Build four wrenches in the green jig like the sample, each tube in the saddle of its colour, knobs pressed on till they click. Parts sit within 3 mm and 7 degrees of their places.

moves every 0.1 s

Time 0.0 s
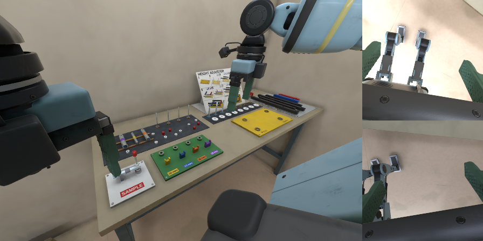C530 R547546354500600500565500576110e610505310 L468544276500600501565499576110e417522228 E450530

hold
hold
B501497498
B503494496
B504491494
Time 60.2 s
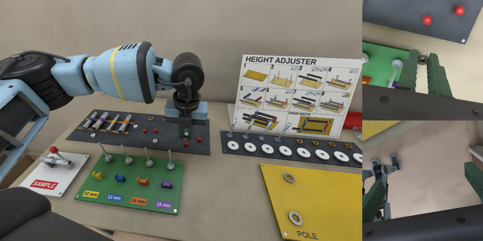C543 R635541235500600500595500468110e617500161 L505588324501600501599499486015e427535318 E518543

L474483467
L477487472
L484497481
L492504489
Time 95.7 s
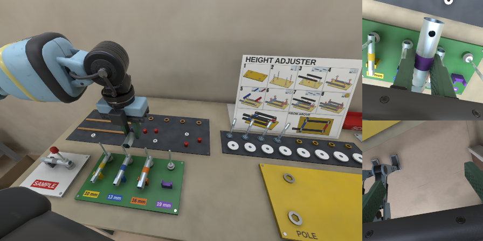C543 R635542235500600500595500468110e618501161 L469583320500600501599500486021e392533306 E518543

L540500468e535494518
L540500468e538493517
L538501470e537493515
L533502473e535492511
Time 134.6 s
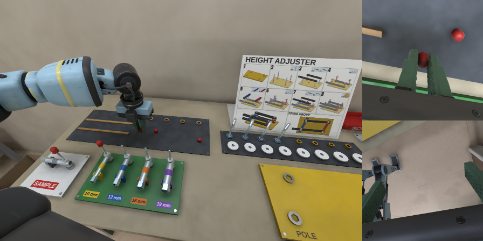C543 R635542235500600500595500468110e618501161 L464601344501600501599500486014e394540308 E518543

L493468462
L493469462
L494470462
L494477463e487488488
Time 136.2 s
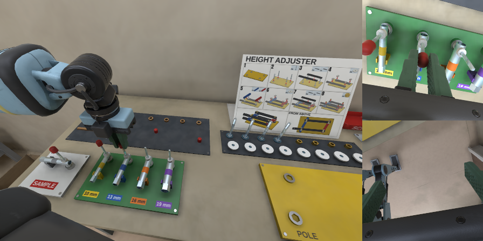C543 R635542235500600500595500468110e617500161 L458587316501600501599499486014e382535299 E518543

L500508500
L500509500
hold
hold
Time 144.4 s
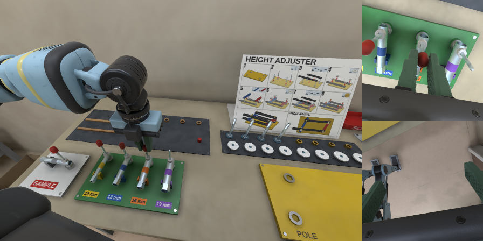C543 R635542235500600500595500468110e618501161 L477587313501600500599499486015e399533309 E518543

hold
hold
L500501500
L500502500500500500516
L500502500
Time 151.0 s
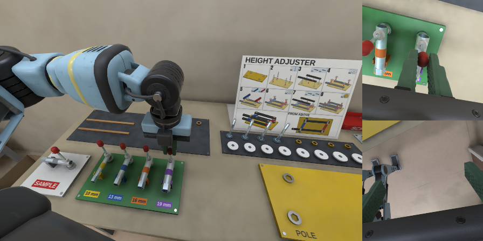C543 R635543235500600500595500468110e618501161 L495589311501600501599499486015e417533317 E518543

L499509500
hold
L499508500
L499503500e499497499
L500498500
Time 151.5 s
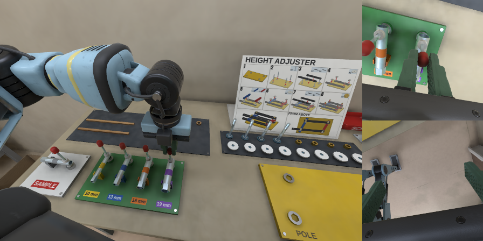C543 R635542235500600500595500468110e618501161 L494588311501600500599499486015e416531316 E518543

L500497500
hold
hold
hold
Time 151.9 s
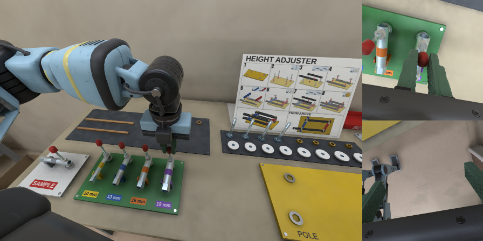C543 R635541235500600500595500468110e617500161 L494586310501600500599499486015e416530316 E518543

L500501500
L500502500500500500515
L500502500
hold
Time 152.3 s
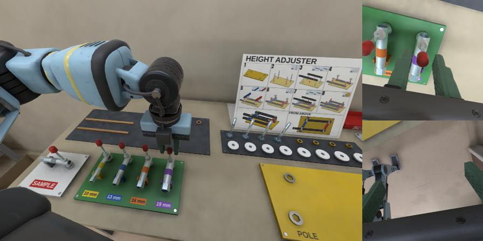C543 R635541235500600500595500468110e617500161 L494587310501600500599499486030e416530316 E518543

hold
hold
hold
L500488500500500500540
L498474499
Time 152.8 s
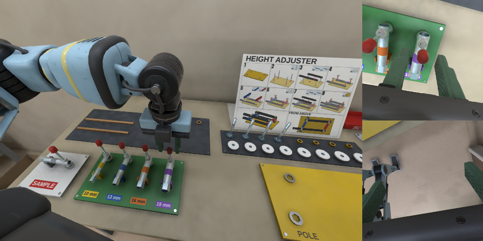C543 R635541235500600500595500468110e617500160 L494583310501600500599499486044e416530316 E518543

L491463495
L483458491
L479459489e481480489
L478465489e482481488
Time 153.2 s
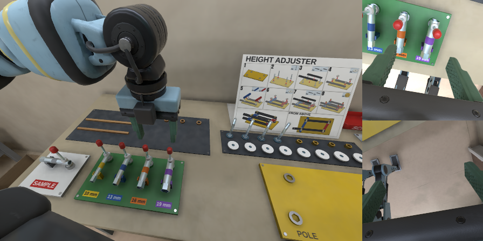C543 R635542235500600500595500468110e618501161 L487566307501600501599499486070e410522312 E518543

L483475492
L489485494
L495493497
hold
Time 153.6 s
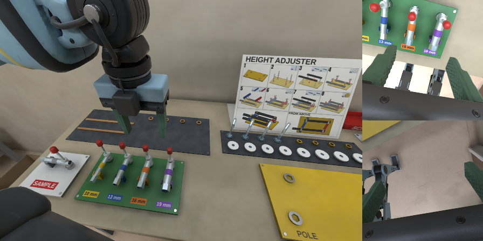C543 R635542235500600500595500468110e618501161 L482561305501600500599499486070e406519309 E518543

hold
hold
hold
hold
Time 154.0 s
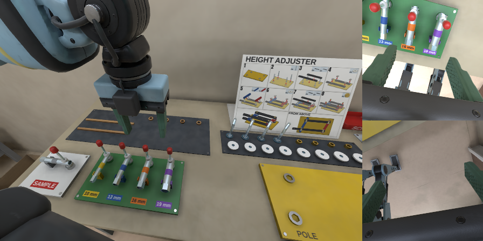C543 R635542235500600500595500468110e618501161 L483561305501600500599499486070e406519309 E518543

hold
hold
hold
hold
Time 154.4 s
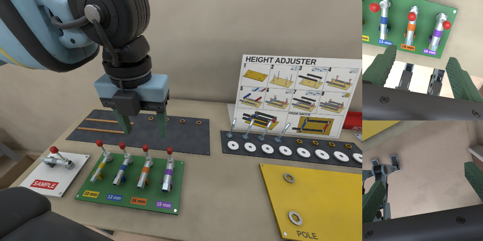C543 R635542235500600500595500468110e618501161 L483561305501600500599499486070e406519309 E518543

done
